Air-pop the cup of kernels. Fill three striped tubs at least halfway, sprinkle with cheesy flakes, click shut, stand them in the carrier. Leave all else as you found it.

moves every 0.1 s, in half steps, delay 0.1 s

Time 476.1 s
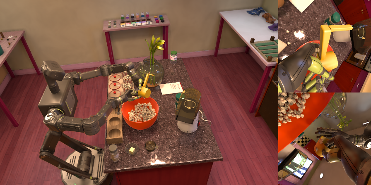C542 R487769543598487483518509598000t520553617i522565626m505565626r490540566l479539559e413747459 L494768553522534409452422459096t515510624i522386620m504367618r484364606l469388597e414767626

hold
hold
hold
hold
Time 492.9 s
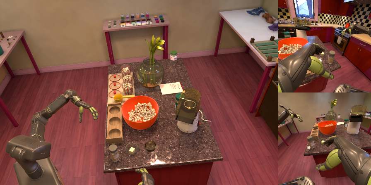C542 R480782390435569534528480594082t515498624i524595626m506595625r490540566l479539559e461773294 L398772492513568428402520501092t515507625i521400625m504400625r488399621l472400604e308781503

B513436540
B513438540
B513439539
B513441537
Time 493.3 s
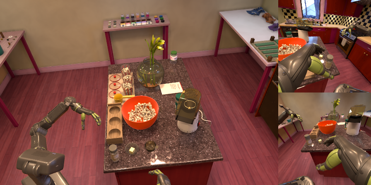C542 R500782386432568525516480597082t515498624i524595626m506595625r490540566l479539559e492773289 L406772478521568430403520489092t515507625i521400625m504400625r488399621l472400604e315781478

B512445534
B511450532
B509454529
B508459526
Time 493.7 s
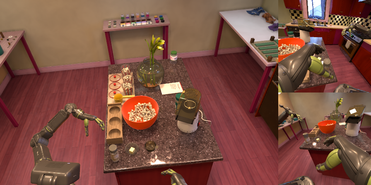C542 R518782385429568518506480598082t515498624i524595626m506595625r490540566l479539559e520773288 L415772466529568433404520479092t515507625i521400625m504400625r488399621l472400604e323781457

B507465522
B506472518
B504479513
B502486509
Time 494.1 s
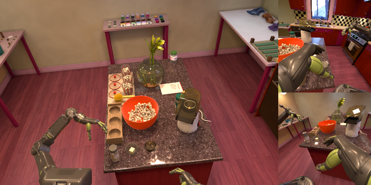C542 R529782385428568513499480598082t515498624i524595626m506595625r490540566l479539559e538773288 L421772459533568435406520472092t515507625i521400625m504400625r488399621l472400604e330781443

B501493504
B502496503
B504492505
B508484511
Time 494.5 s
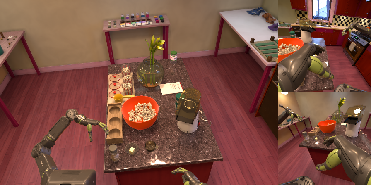C542 R531782386428568512497480598082t515498624i524595626m506595625r490540566l479539559e543773289 L422772458535568435406520471092t515507625i521400625m504400625r488399621l472400604e332781440

B513475517
B517467522
B520460526
B524455530
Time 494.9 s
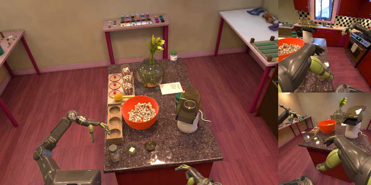C542 R539782390428569508492480598082t515498624i524595626m506595625r490540566l479539559e556773293 L426772457538568437408520466092t515507625i521400625m504400625r488399621l472400604e339781435

B527451534
B529446537
B530443539
B532441540
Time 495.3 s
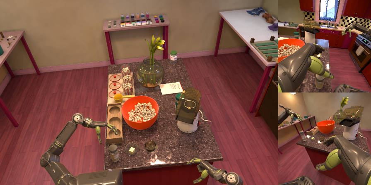C542 R557782399427569501483480596082t515498624i524595626m506595625r490540566l479539559e583773305 L439772454544568441412520457092t515507625i521400625m504400625r488399621l472400604e353781423

B533439541
B533439541
B533440541
B532442540
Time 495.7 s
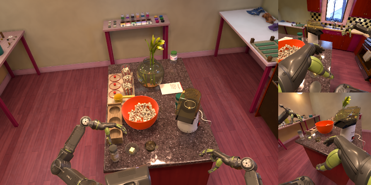C542 R579782413428568492471480594082t515498624i524595626m506595625r490540566l479539559e616773323 L455772453551568447418520447092t515507625i521400625m504400625r488399621l472400604e373781412

B530444539
B528448536
B525453532
B522458528
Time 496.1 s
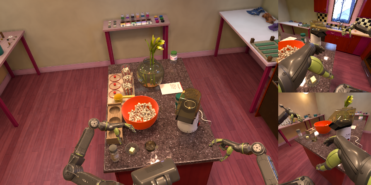C542 R597782429429568483460480589082t515498624i524595626m506595625r490540566l479539559e644773343 L469772454557568454425520437092t515507625i521400625m504400625r488399621l472400604e392781403

B518465524
B515472519
B511479514
B507486509
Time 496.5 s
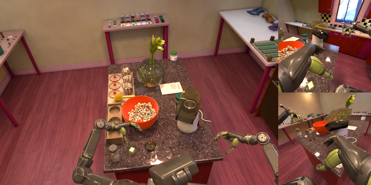C542 R608782440430568478453480586082t515498624i524595626m506595625r490540566l479539559e661773358 L478772455560568458429520432092t515507625i521400625m504400625r488399621l472400604e405781398

B503493505
B500495503
B499491506
B498483512
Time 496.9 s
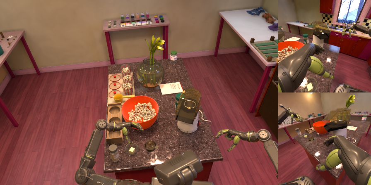C542 R610782443431568477452480585082t515498624i524595626m506595625r490540566l479539559e665773362 L480772455561568459431520431092t515507625i521400625m504400625r488399621l472400604e408781397

B498474518
B498467522
B498460526
B498454530
